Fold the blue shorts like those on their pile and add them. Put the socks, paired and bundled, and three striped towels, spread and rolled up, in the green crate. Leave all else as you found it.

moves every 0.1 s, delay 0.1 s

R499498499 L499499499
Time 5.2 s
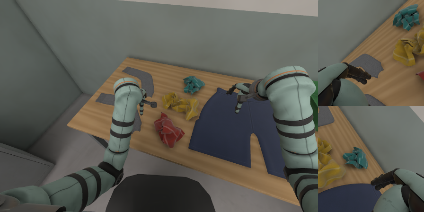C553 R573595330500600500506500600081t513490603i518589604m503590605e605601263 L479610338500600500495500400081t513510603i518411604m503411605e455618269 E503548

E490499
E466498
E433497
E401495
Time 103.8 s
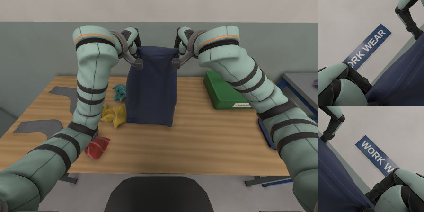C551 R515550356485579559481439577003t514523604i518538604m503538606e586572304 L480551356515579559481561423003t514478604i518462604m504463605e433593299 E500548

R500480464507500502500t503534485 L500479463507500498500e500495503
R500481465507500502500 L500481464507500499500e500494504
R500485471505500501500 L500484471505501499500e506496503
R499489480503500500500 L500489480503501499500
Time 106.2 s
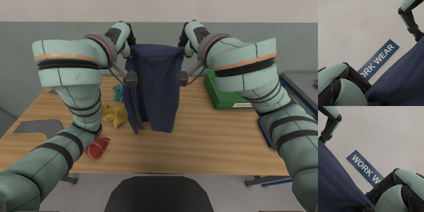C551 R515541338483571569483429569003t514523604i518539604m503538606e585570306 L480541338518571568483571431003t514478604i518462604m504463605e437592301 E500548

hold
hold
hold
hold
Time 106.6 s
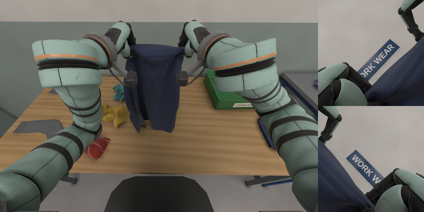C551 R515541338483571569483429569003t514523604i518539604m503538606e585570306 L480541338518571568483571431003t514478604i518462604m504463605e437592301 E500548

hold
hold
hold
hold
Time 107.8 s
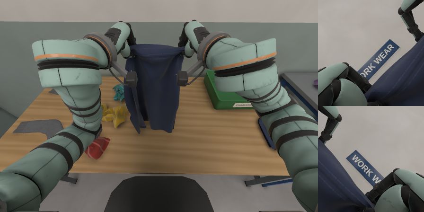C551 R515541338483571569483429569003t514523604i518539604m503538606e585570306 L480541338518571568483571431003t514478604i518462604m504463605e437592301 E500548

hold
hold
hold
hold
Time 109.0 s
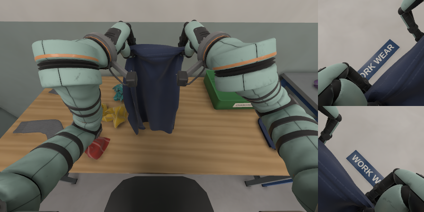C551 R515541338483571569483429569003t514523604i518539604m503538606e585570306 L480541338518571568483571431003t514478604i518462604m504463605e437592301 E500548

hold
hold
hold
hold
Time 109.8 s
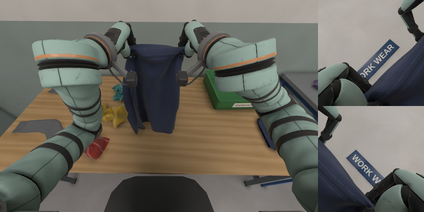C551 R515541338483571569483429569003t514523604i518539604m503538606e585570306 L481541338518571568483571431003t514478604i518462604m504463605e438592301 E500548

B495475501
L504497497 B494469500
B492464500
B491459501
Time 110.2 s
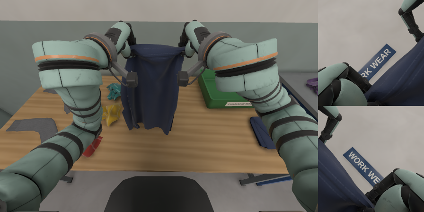C551 R515541338483571569483429569003t514523604i518539604m503538606e583570306 L481541338518570569483571432003t514478604i518462604m504463605e436592301 E500548

B490454501
B489449501
B489445501
B488441501
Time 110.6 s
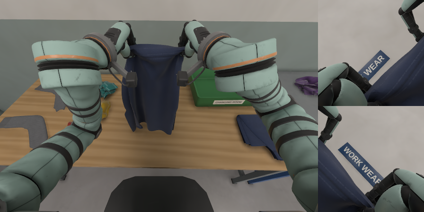C551 R515541338483571569483429569003t514523604i518539604m503538606e582570306 L481541338518570569483571432003t514478604i518462604m504463605e435592301 E500548

B487438501
B486436501
B486434501
B486432501
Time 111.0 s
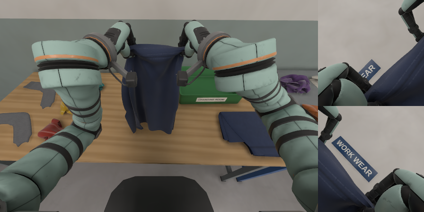C551 R515541338483571569483429569003t514523604i518539604m503538606e581570306 L480541338518570569483571432003t514478604i518462604m504463605e433592301 E500548

B486430501
B485429501
B485429502
B485430502
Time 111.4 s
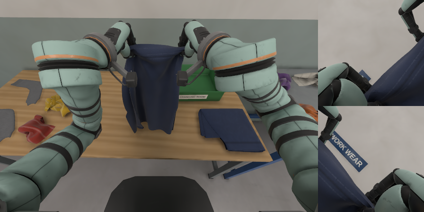C551 R515541338483571569483429569003t514523604i518539604m503538606e581570306 L480541338518570569483571432003t514478604i518462604m504463605e433592301 E500548

B486431501
B486432501
B486434501
B486437501
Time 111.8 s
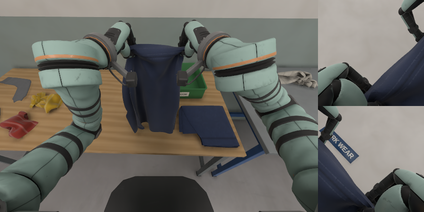C551 R515541338483571569483429569003t514523604i518539604m503538606e581570307 L480541338518570569483571432003t514478604i518462604m504463605e433592302 E500548

B487440501
B488443501
B489446501
B490451501
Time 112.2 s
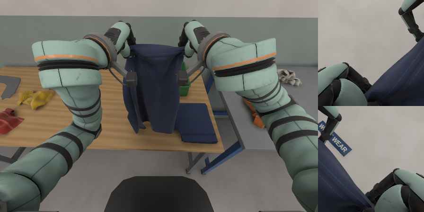C551 R515541338482571569483429569003t514523604i518539604m503538606e581570307 L480541338518570569483571432003t514478604i518462604m504463605e433592302 E500548

B491455501
B492460500
B492465500
B493471501
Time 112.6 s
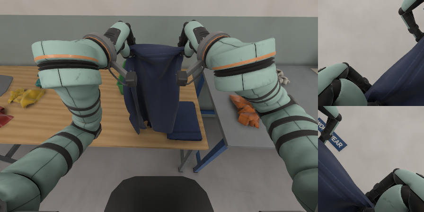C551 R515541338482571569483429569003t514523604i518539604m503538606e582570306 L480541338518570569483571432003t514478604i518462604m504463605e434592301 E500548

B495477501
B497483500
B498489500
B499494500
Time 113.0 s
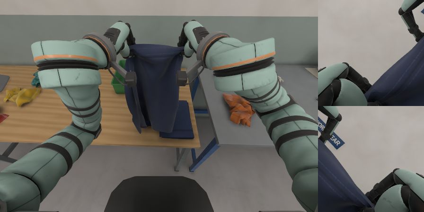C551 R514541338482571569483429568003t514523604i518539604m503538606e583570306 L480541338518570569483571432003t514478604i518462604m504463605e435592301 E500548

hold
hold
hold
hold
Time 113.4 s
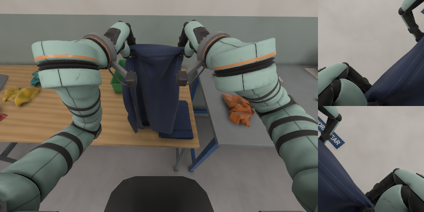C551 R515541338483571569483429569003t514523604i518539604m503538606e585570306 L480541338518570569483571432003t514478604i518462604m504463605e437592300 E500548

hold
hold
hold
hold
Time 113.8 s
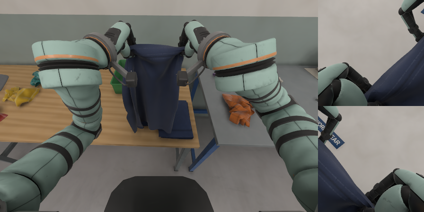C551 R515541338483571569483429569003t514523604i518539604m503538606e584570306 L480541338518570569483571432003t514478604i518462604m504463605e437592301 E500548

hold
hold
hold
hold
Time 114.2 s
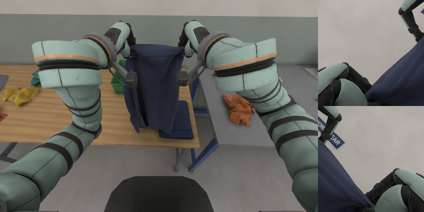C551 R515541338483571569483429569003t514524604i518539604m503538606e585570306 L480541338518570569483571432003t514478604i518462604m504463605e437592301 E500548

hold
hold
hold
hold
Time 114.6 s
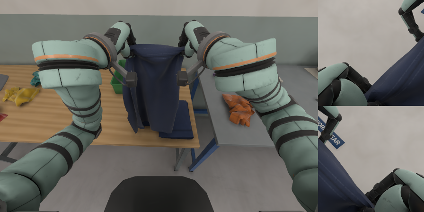C551 R515541338483571569483429569003t514524604i518539604m503538606e585570306 L480541338518570569483571432003t514478604i518462604m504463605e437592301 E500548

hold
hold
hold
hold
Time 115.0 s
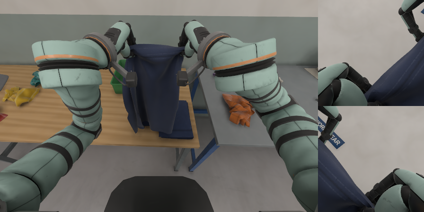C551 R515541338483571569483429569003t514524604i518539604m503538606e585570306 L480541338518570569483571432003t514478604i518462604m504463605e437592301 E500548

hold
hold
hold
hold
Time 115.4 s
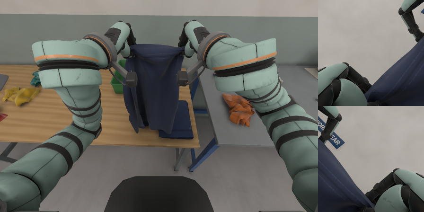C551 R515541338483571569483429569003t514524604i518539604m503538606e585570306 L480541338518570569483571432003t514478604i518462604m504463605e437592301 E500548

hold
hold
hold
hold
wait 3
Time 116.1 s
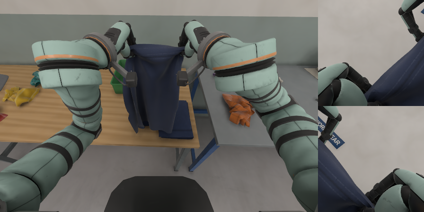C551 R515541338483571569483429569003t514524604i518539604m503538606e585570306 L480541338518570569483571432003t514478604i518462604m504463605e437592301 E500548

hold
hold
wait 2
R500500498500500498500 L500503499500500498500
R500502498500501496500 L500508499500501496500
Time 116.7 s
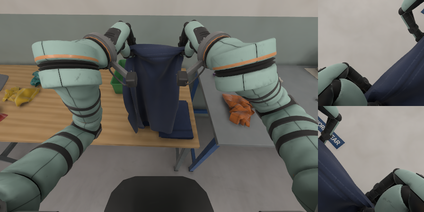C551 R515541338483571569483429569003t514524604i518539604m503538606e585570306 L480541338518570569483571432003t514478604i518462604m504463605e437592301 E500548

R500504499500501494500 L501513500500501494500
R501506499500501492500 L502516501500501492500
R504507499500501492500 L506516501500501492500
R507507499500501494500 L509514502500501494500
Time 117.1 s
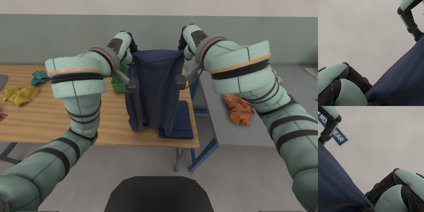C551 R516543338490572569478431569003t514524604i518539604m503538606e585570306 L481547338525569568488572432003t513478604i518462604m504463605e432598296 E500548

R513506501500501496500 L513511503500501496500
R517505502 L517508502
R518504503500500498500 L519506502500500498500
R518504503 L519505503e505499501
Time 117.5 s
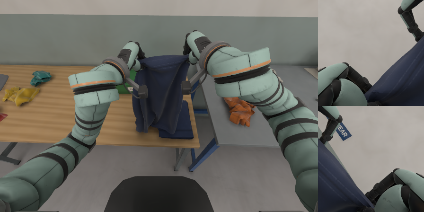C551 R521547339495573569474433569003t514524604i518539604m503538606e591571303 L487553340530567568492572431003t513478604i518462604m504463605e431601293 E500548

R518504504 L518504504e503497503
R517503505 L516503505501500500500
R517503506 L516502506
R516503507501500501500 L516502507500500501500
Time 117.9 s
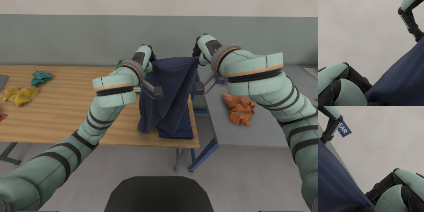C551 R529549342496573568473433569003t514524604i518539604m503538606e600572297 L495555343530567568493573432003t513478604i518462604m504463605e434601293 E500548

R516503509501500502500 L516502508500500502500
R515503509 L515501509e500489510
R512501507500500501500 L511499507e495486511
R507500504 L506498504e495489509
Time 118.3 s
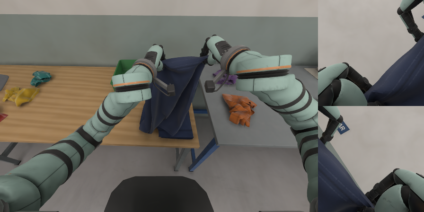C551 R536552346495572569474433569003t514524604i518539604m503538606e607574290 L502557347529568568492572431003t513478604i518462604m504463605e436598296 E500548

R502499501 L502498501500501501500
hold
hold
R499498498 L499498498501500499500
